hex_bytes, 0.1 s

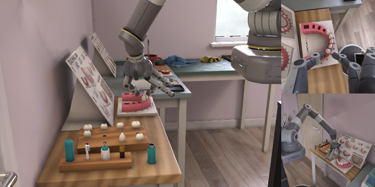R 2 340 1173, 12 88 45, 98 -5 -17, 24, tips 0 -25 176, 30 120 161, 0 23 178, -30 125 157. Base. Camera 435, 0 28 96, 100 2 0

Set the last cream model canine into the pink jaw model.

7537EC77686182074ED76800800800800800800800800800800800800800800800
